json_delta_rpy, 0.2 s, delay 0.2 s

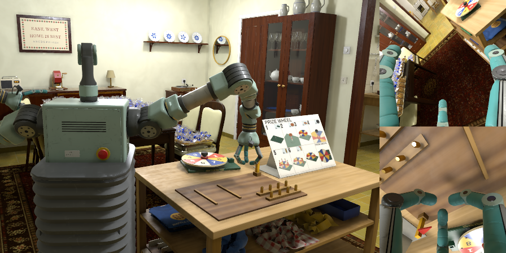R 161 -649 113, 1 0 -100, 60 80 1, 22, tips 0 -19 133, 16 9 132, -17 9 132. L 436 310 317, 39 -85 -35, -92 -33 -21, 142, tips 0 82 147, 71 -41 147, -71 -41 147. Base. Camera -1226 -270 572, 97 -9 -20, -8 -100 2

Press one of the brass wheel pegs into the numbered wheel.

{"right": {"position": {"x": -28.1, "y": -13.5, "z": -21.7}, "rotation": {"roll": -0.1, "pitch": 0.1, "yaw": 2.0}}}
